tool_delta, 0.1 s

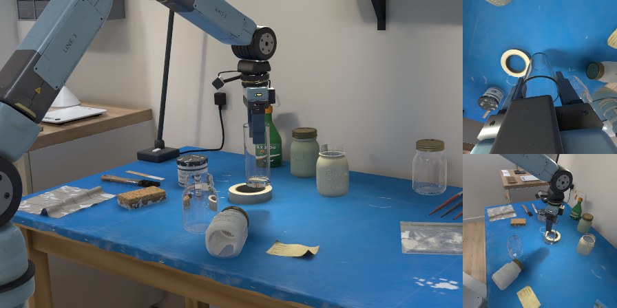R 43 413 1820, -1 100 -1, 11 0 -99, 63. Camera 599, -1 24 97, 100 4 0

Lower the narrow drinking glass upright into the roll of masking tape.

R495443501500500500490
